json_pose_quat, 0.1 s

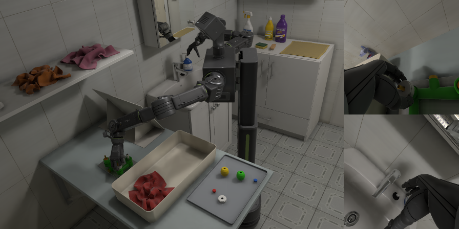R 273 -536 206, 0 0 -100, 90 -43 0, 81, tips 13 -10 103, 18 89 104, 3 90 105, -11 90 102, -24 88 86. L 541 507 62, -1 0 -100, 6 -100 0, 31, tips 14 -16 104, 20 -60 105, 5 -61 105, -8 -34 55, -18 -33 50. Base. Camera -35 1464 1038, 22 -80 -55, -98 -18 -11
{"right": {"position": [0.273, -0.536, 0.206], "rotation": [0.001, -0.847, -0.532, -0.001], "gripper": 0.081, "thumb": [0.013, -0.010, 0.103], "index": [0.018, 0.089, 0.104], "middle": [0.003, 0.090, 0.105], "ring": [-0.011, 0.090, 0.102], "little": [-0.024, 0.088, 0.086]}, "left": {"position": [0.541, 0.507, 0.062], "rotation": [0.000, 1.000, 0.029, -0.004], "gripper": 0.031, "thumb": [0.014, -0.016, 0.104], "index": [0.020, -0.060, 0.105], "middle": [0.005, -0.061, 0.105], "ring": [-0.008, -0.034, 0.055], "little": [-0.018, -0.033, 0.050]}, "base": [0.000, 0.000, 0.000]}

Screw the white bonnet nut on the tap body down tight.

{"right": {"position": [0.273, -0.537, 0.206]}, "left": {"position": [0.541, 0.505, 0.062], "rotation": [0.003, 0.977, -0.214, -0.003], "gripper": 0.015, "thumb": [0.014, -0.036, 0.099], "index": [0.019, -0.052, 0.103], "middle": [0.005, -0.052, 0.103], "ring": [-0.008, -0.034, 0.052], "little": [-0.017, -0.033, 0.048]}}
